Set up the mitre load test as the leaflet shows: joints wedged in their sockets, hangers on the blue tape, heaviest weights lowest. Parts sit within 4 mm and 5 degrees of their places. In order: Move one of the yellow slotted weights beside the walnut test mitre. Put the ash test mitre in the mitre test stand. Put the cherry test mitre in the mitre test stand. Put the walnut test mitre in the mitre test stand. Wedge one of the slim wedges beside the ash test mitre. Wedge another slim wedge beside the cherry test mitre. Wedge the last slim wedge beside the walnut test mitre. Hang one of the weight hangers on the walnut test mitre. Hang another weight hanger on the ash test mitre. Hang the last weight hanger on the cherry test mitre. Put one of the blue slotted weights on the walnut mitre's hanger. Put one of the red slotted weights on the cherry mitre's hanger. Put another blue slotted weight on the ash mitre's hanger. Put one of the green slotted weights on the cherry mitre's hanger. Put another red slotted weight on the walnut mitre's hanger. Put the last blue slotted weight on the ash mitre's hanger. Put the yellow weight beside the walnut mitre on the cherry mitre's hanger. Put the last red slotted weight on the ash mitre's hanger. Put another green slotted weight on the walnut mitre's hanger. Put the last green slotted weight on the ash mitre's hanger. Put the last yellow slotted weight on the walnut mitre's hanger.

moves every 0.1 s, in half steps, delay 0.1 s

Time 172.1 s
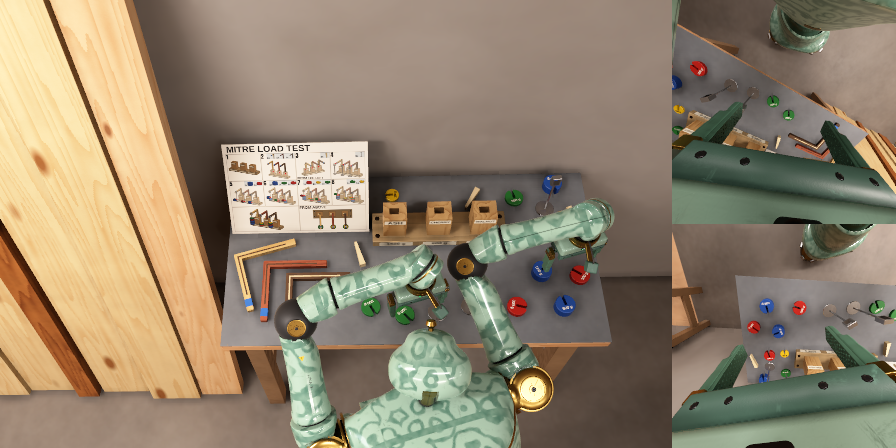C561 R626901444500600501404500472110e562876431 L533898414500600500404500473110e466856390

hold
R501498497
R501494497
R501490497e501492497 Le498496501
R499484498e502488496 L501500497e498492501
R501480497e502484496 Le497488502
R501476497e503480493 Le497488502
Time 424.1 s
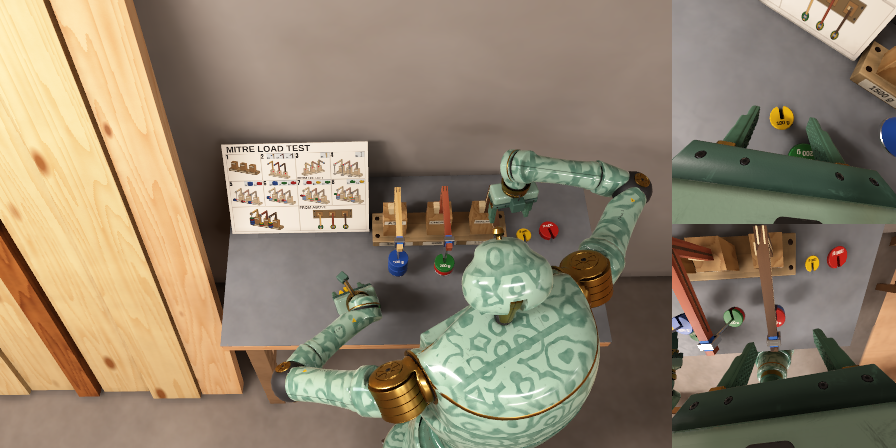C561 R597912482502600493599499517078e664877478 L489972459476576560593500537066e458908373

R510498505503498498500
hold
hold
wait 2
L498498501
hold
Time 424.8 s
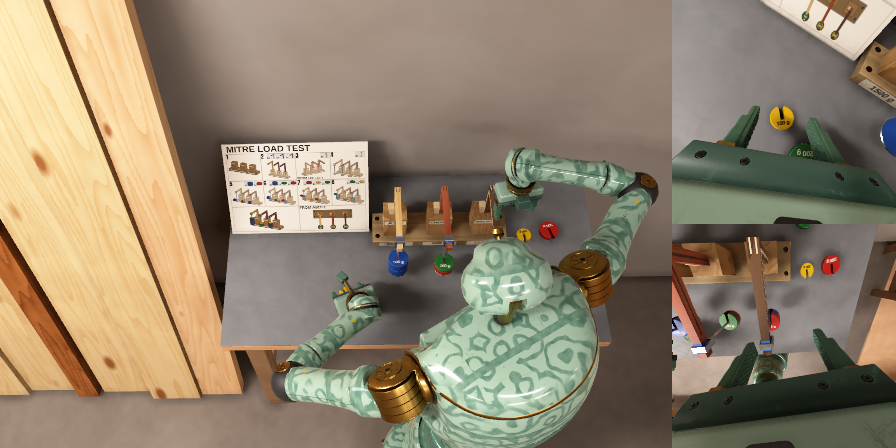C561 R599912483503600495598498518078e667875476 L489972459476576560593500537066e458908373

hold
hold
L498520508
L498542515
L498550515498500501500
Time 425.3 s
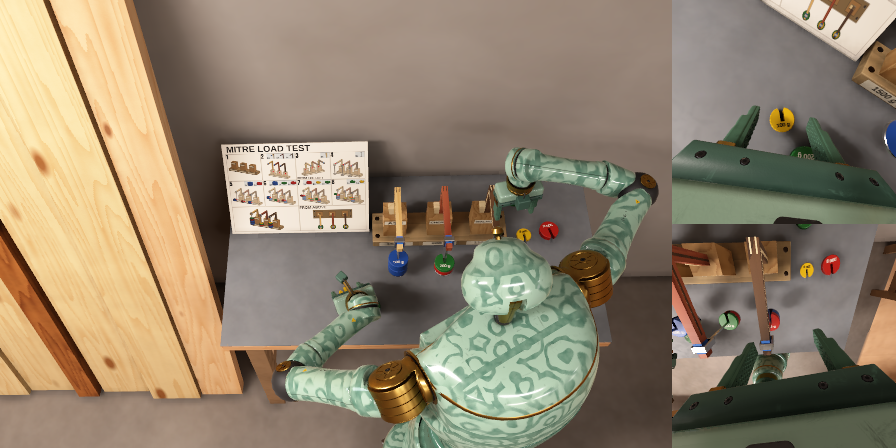C561 R599912483503600495598498518078e667875476 L489975460476576560593500537066e458908373

L499544513
L498532508
L498520504
L498508501
hold
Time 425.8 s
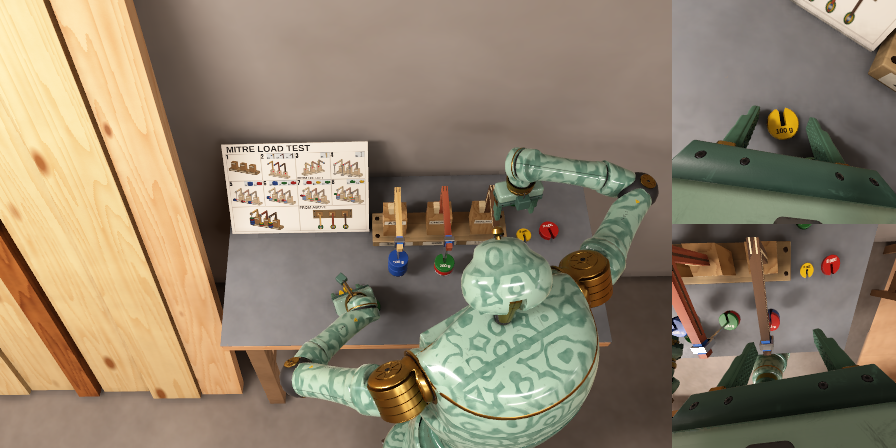C561 R599912483503600495598498518078e667875476 L488984463476577559593501537066e463912376

hold
L502500499500500500460
L500500500500500500460
L500500500500500500460
L500498500500500500490
L500498500500500500490
L500498500500500500490
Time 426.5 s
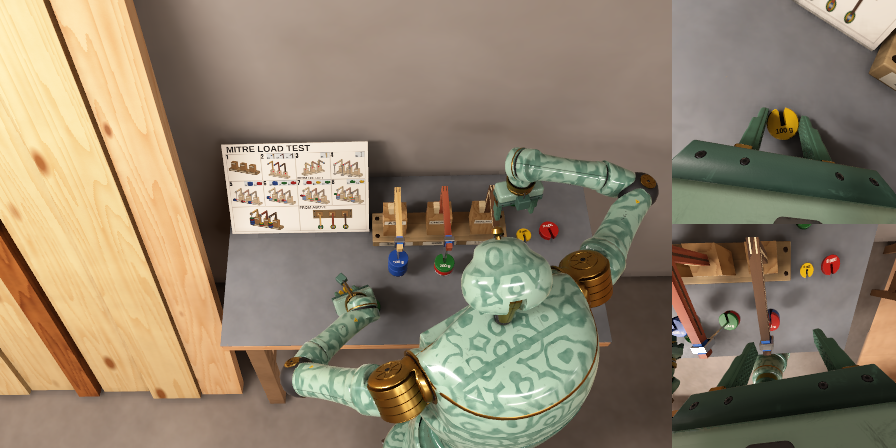C561 R599912483503600495598498518078e667875476 L488984463476577559593501537043e463912377

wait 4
L501478497
L504454495503500501500
L516438480508500509500
L532434464516502518500
L551432449520504525500
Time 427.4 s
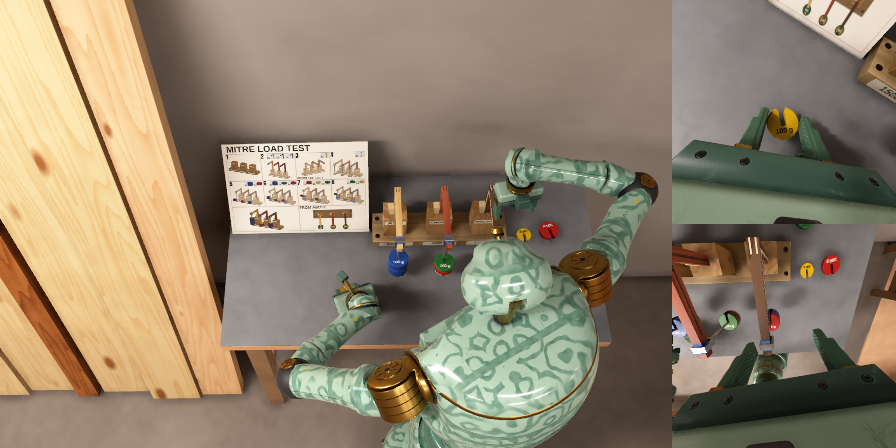C561 R599912483503600495598498518078e667875476 L489976461475575561593502537043e461911374

L569434447521508527500e517528475
L590446463513516518500
L607460482504526507500
L620476500494536499500
L631486512486544492500
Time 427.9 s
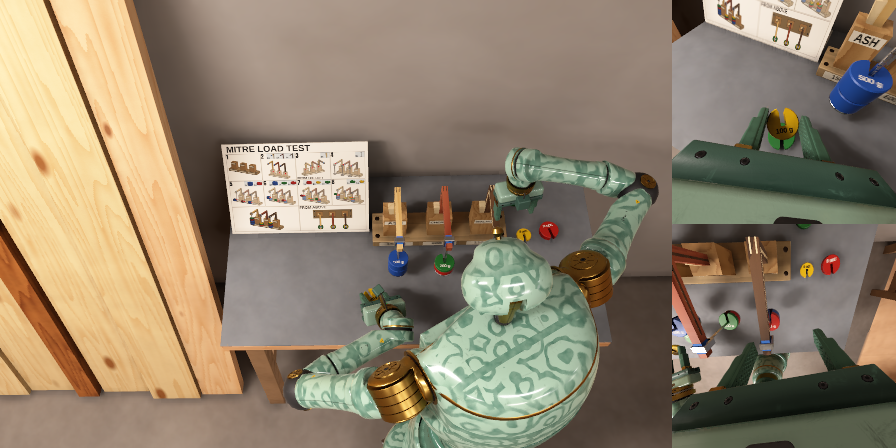C561 R599912483503600495598498518078e667875476 L509962451472562573596513526043e465917371

L636490516482548490500
L637490515481548488500e533486579
L634490515481546488500
L626490513484544489500
L595492509487534491500
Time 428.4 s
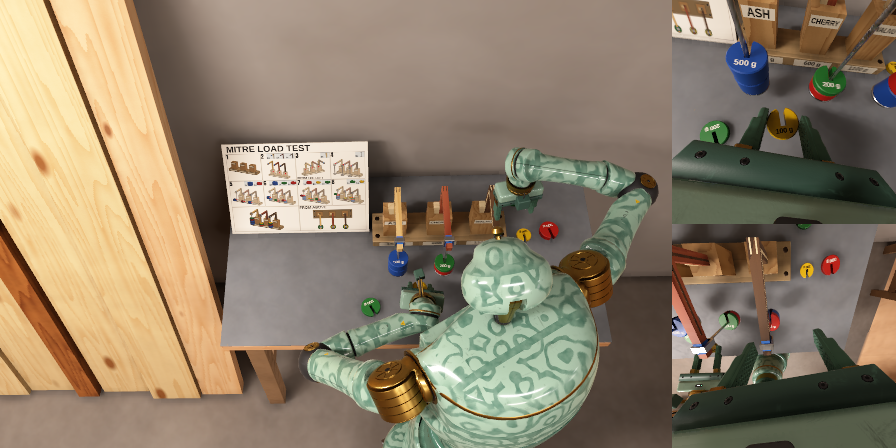C561 R599912483503600495598498518078e667875476 L544959456506573568599506485043e474916389

L561494504491524494500
L529496501495512496500
L510498501
hold
hold
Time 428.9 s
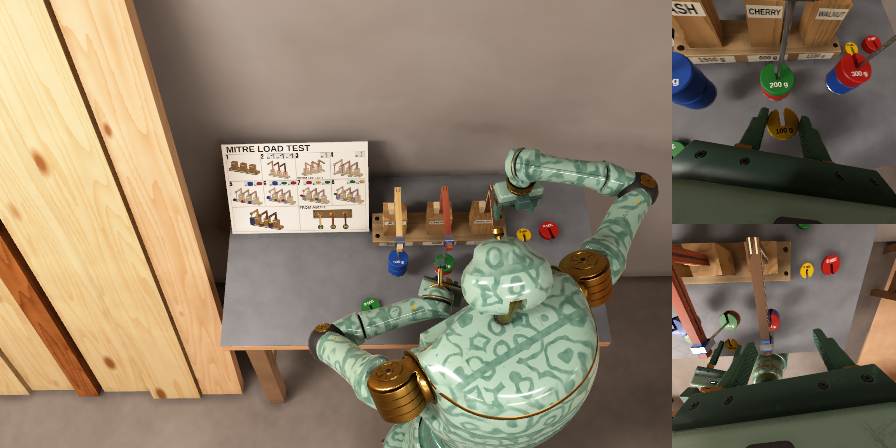C561 R599912483503600495598498518078e667875476 L558958457521577560594500467043e479913397

L504498521500502500500
L508498542
L508496550500502500500
L506498543
L502498537501502502500
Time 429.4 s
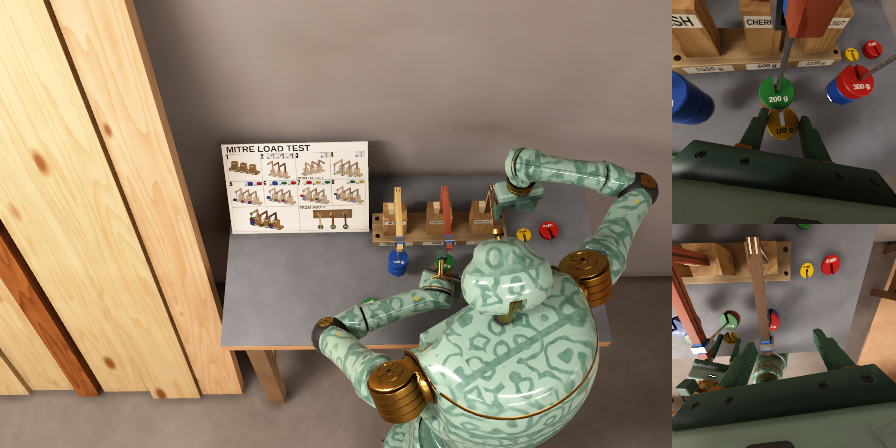C561 R599912483503600495598498518078e667875476 L560958464522577560594500466043e481911402

L500498531
L500498531500500500500
L500498531
L501500528
L501502521
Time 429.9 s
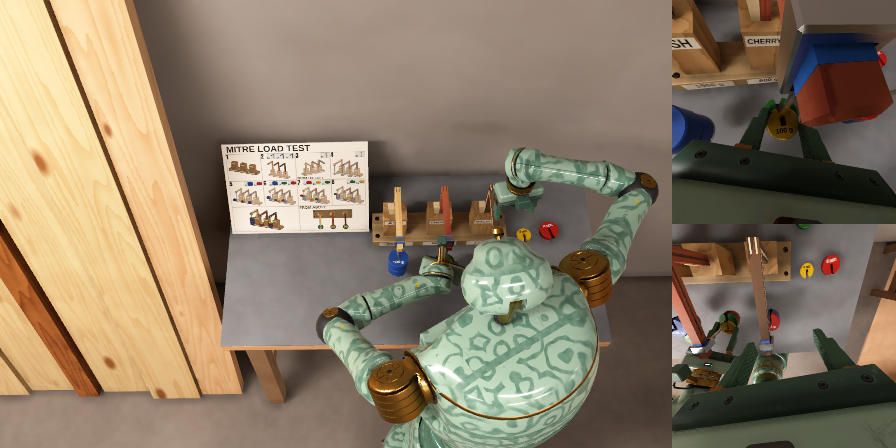C561 R599912483503600495598498518078e667875476 L560958473522577560594500465043e484908406

L500506512
L499508503
hold
hold
hold
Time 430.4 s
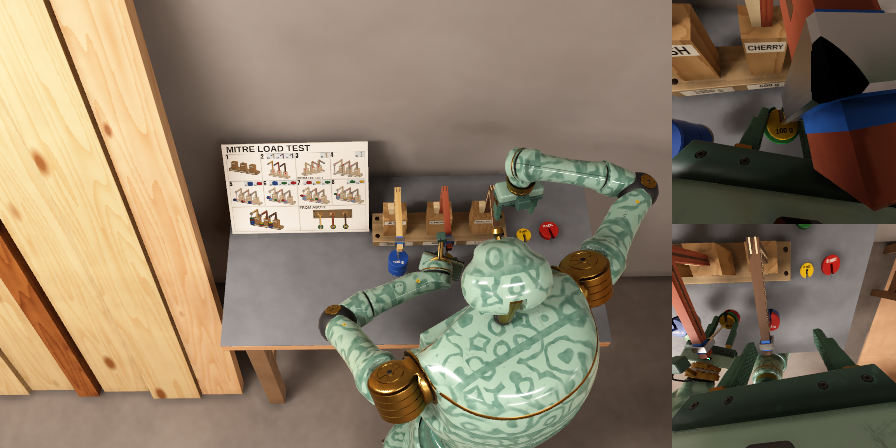C561 R599912483503600495598498518078e667875476 L560959476522577560594501465043e485907407

L500502500500500500523
hold
hold
hold
R504496502501506497500 L499498494
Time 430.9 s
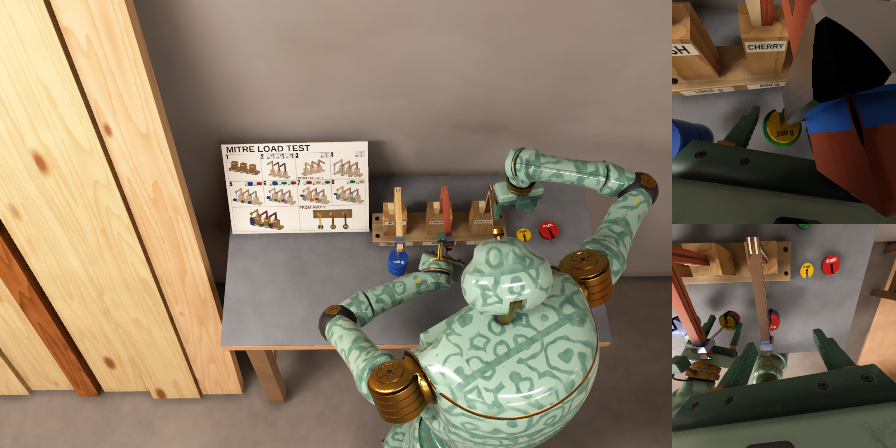C561 R599912483503600495598498518078e667875476 L560959476522577560594501465066e486908407

R521474515509532487500 L490494473
R540450529516560476500 L475490449497498499500
R550444535521574470500e496422509 L452478435491496501500
R551458536520576468500e499416506 L434468433487492501500
R552492534520576468500e497434502 L416456434481488503500e464486480
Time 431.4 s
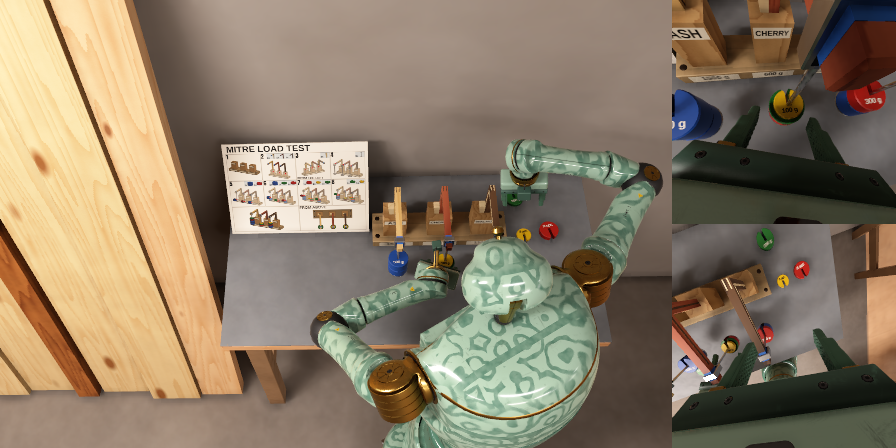C561 R606904488517599501597484481079e667865477 L555957467521578558594500466066e479907403

R552526534520576468500e492454503 L401450432476486503500e420454463
R550566530519574469500e486480509 L391446432473486503500e413430460
R549594529519570469500 L389444433473484503500
R549616526519570469500 L393446430472484504500
R546620525520570471500 L394446432472484504500
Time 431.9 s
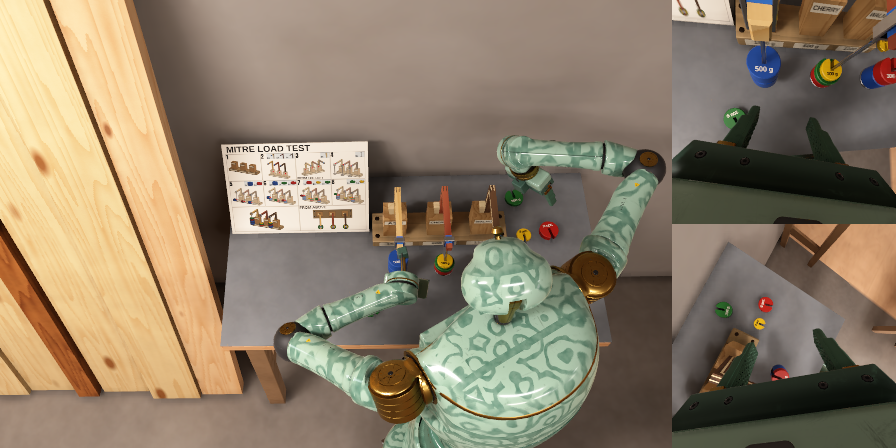C561 R619914497544590496555470423079e664856479 L530944449514589544598496479066e458895391

R546624525520570471500 L391444432472484504500
R544624525520568471500 L392442429471484502500
R543622523520568471500 L393442428471484502500
R542622521520568471500 L394442429472484504500
R542622521520568471500 L393442430472484504500
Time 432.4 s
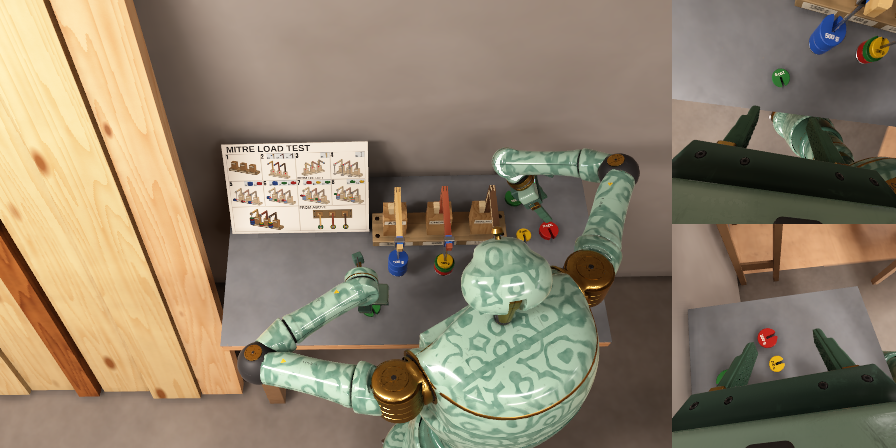C561 R631946505559577476489479403079e654869485 L502929431507597523600494494066e443875372

R536616520519564474500 L395442431472484504500
R526590515516548480500 L396444433472484504500
R517560508511530488500 L402446434473486503500
R508530502507514496500 L426456450479488501500
L450470465485492502500
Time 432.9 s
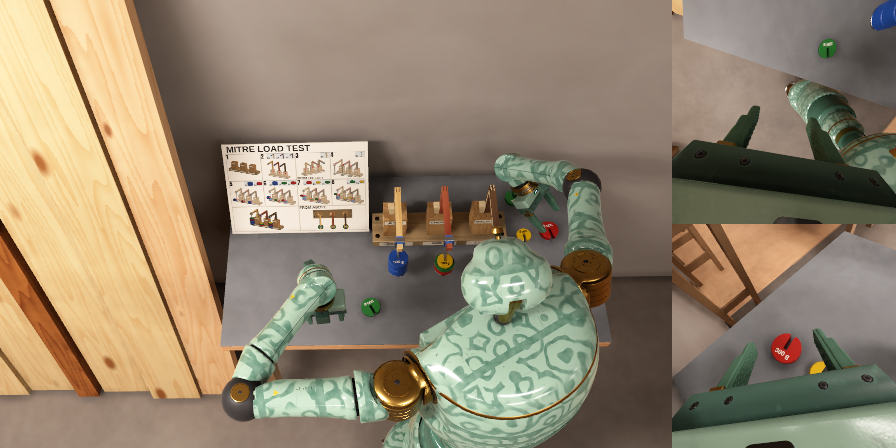C561 R639971510558569457441499419078e637886486 L476915413504600501600496509066e439862349

R499504498 L475486483
hold
hold
hold
R503522498498502501500
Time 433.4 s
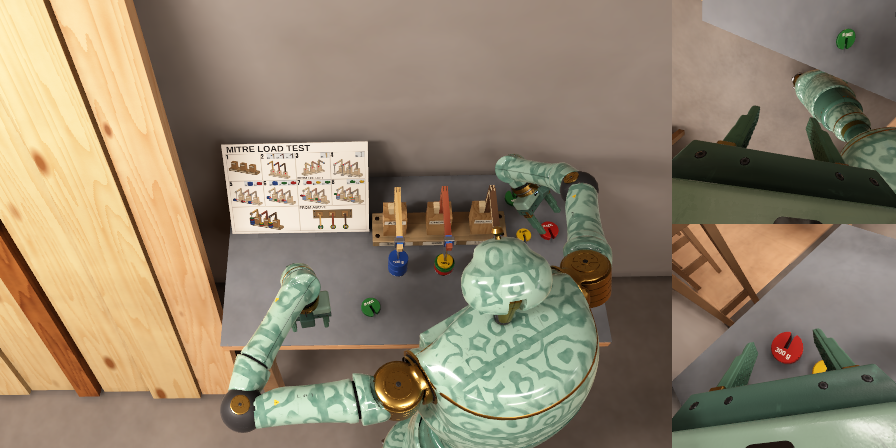C561 R640972510557570457439500420078e637888486 L469911409503600495599498512066e440860344

R508544497
R508552495
R510546494
R507532493
R506520494
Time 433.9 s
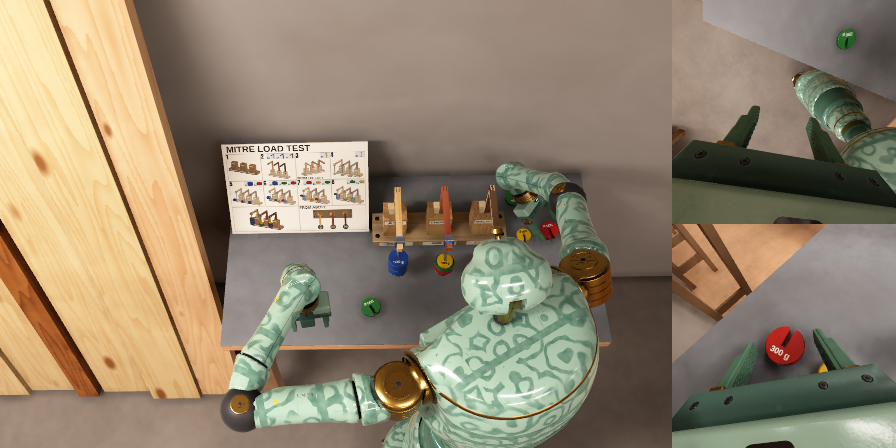C561 R642983509557569455439499421078e631896483 L469911409503600495599498512066e440860345

hold
hold
hold
R500500500500500500460
R500500500500500500460
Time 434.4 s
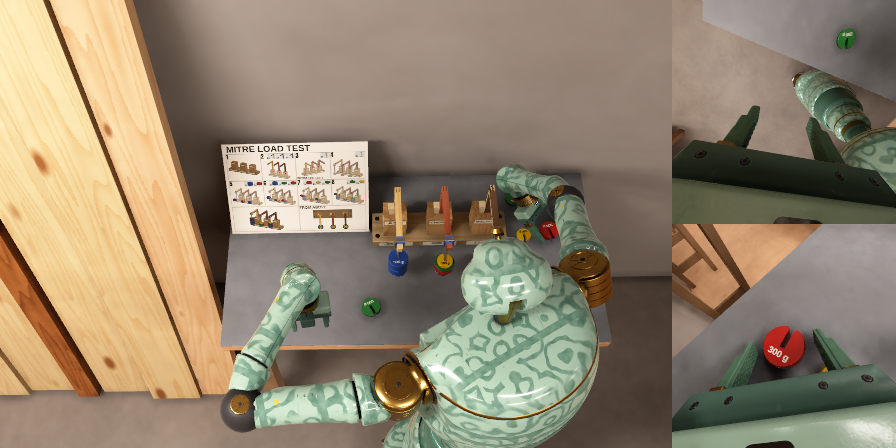C561 R642984508557569456439499421078e630898482 L469911409503600495599498512066e440860345

R500500500500500500460
R500500500500500500490
R500500500500500500490
R500500500500500500490
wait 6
R500476500
R496448498
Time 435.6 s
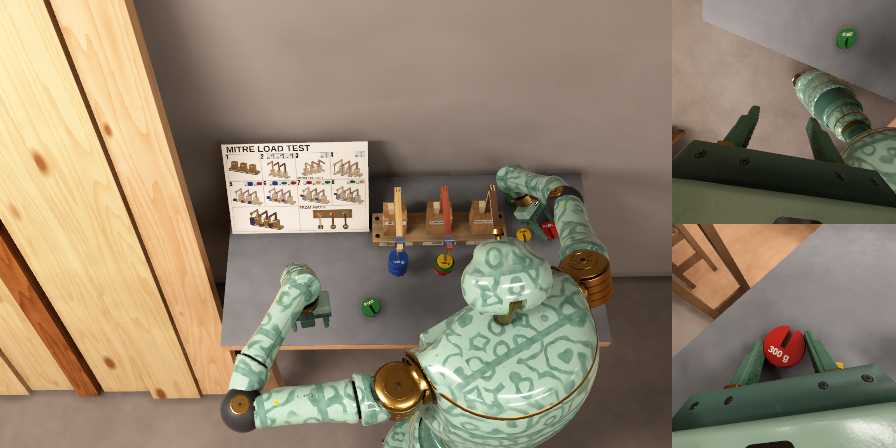C561 R642984508557569456439499421055e630898482 L469911408503600495599498512066e440860345

R490420492498496501500
R479400482495490503500
R468386475492486503500
R461376472490486504500
R459374472489486502500
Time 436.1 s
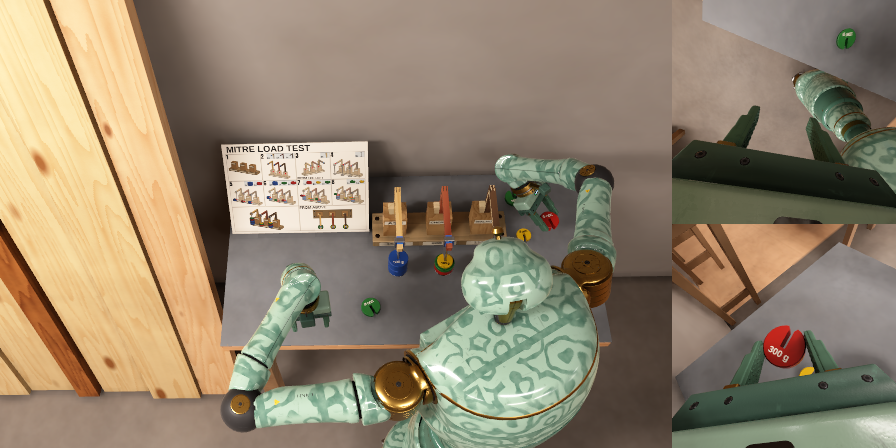C561 R636961505558570459446496416055e644881486 L469911409503600494599498512066e440860345

R458374470489484502500
R456376468490482504500
R455382469490480504500
R448392469490476504500
R442402468492470503500
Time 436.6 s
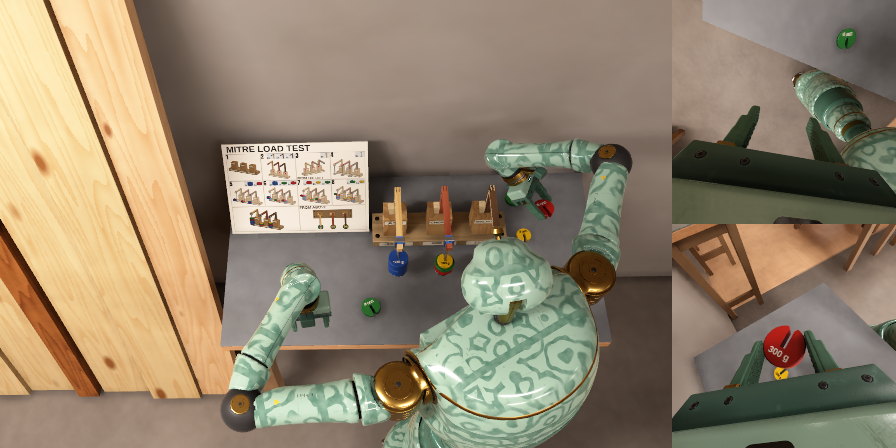C561 R625929497562570464460488409055e649861487 L469911409503600494599498512066e440860345

R434414466493464504500
R428426465494460506500e448434504
R422438462497456507500e438438503
R415448459498452508500e425440500
R405462458500446507500e416456501
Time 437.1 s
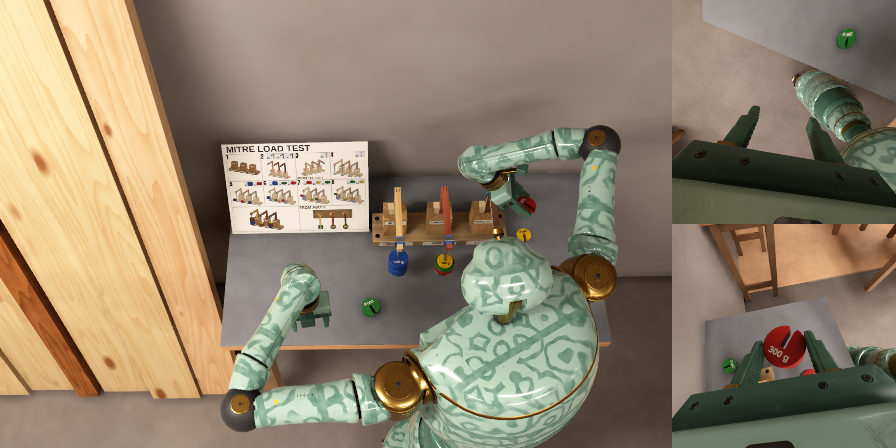C561 R607910487568572485495484401055e638844488 L469911409503600494599498512066e440860345

R400472457501440509500e406466497
R392484457502436511500e399474493
R387494455503432512500e394486489
R380500452503428512500e393504487
R375504451503426512500e394512482
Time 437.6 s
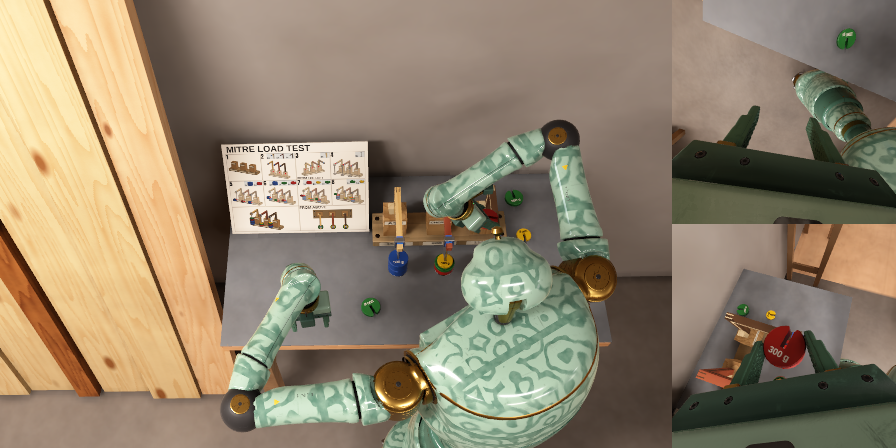C561 R579906476558578524551488415055e613835486 L469911409503600494599498512066e440860345

R374504449503428512500e395510472
R373504448503428512500e402516467
R373506448504426514500e413532470
R378516449506424513500e429556481
R395542460505424511500
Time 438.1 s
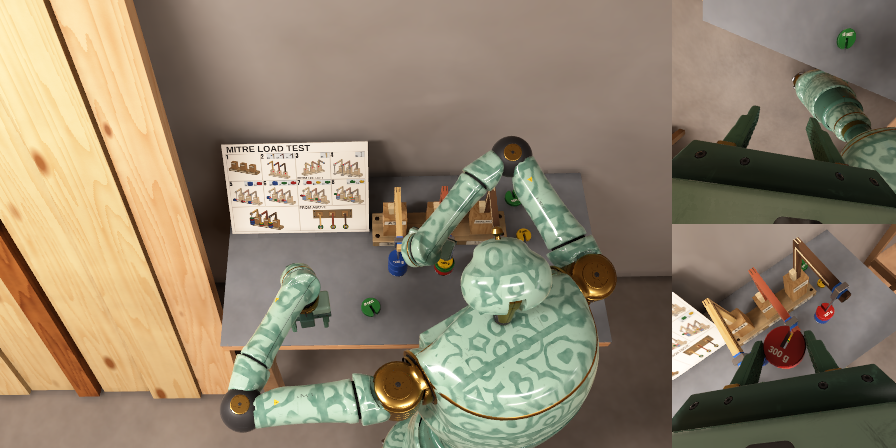C561 R547908462523580555593497464055e587840479 L469911408503600494599498512066e440860345

R412572468506424510500e467618500
R434600482510426508500e498644508
R451616490511426507500e534672509
R467624497515428505500e565676506
R482618502518432503500e577638502
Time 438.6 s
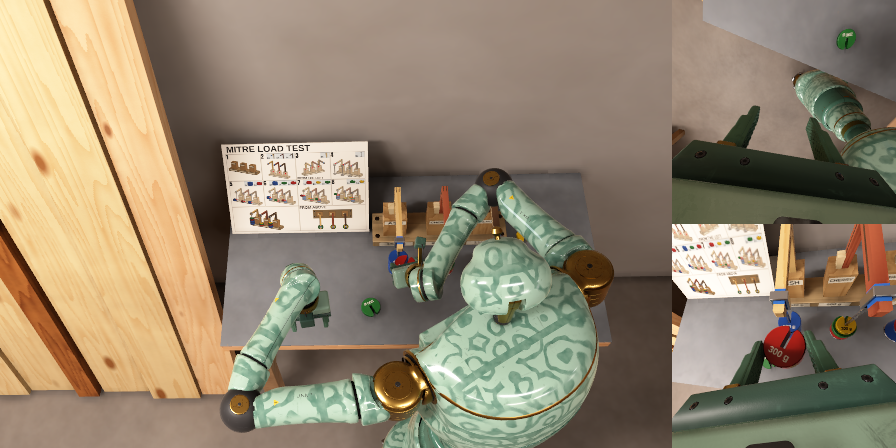C561 R527931456478576561595504530055e582872479 L469911409503600495599498512066e440860345

R490588504515448502500e559576501
R494558501510464501500e534530502
R497528499504482500500
R500510500503492501500
hold
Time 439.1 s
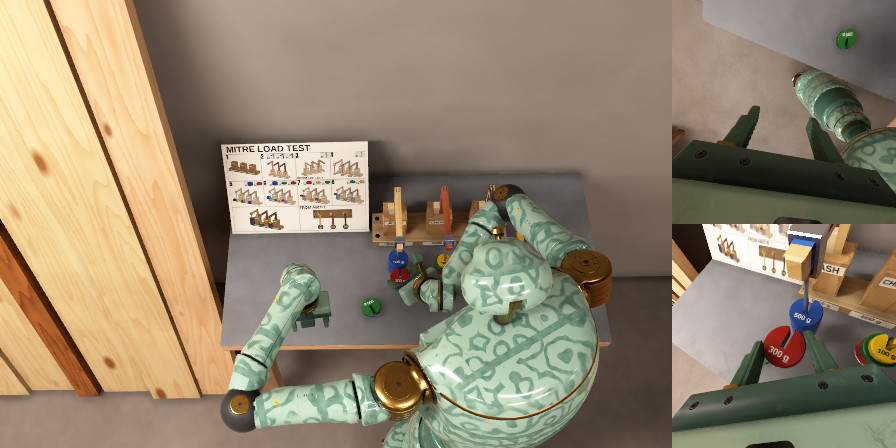C561 R525949457457570557580501560055e593891480 L469911408503600495599498512066e440860345

R502498499500500500500
hold
hold
R499500522502498499500
R501500542501498497500
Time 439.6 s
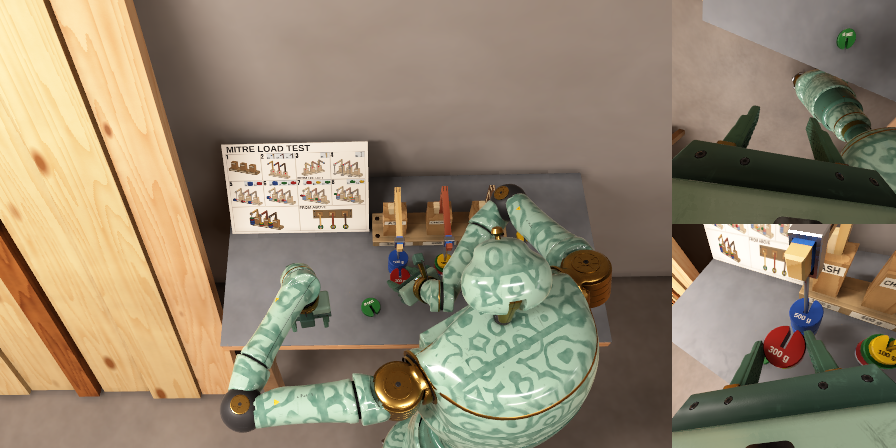C561 R525949457456570557579501561055e594891480 L469911408503600495599498512066e440860345

R501500547499498498500
R501500539500498500500
R501498532
R501496528
R501498528
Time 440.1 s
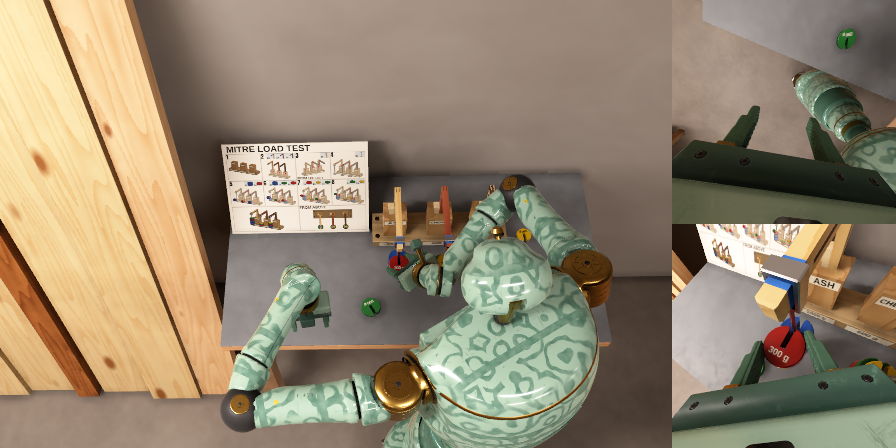C561 R525949468456570556578500562055e598886484 L469911409503600495599498512066e440860345

R502500529
R503500527
R501500521
R502504511
R501506502
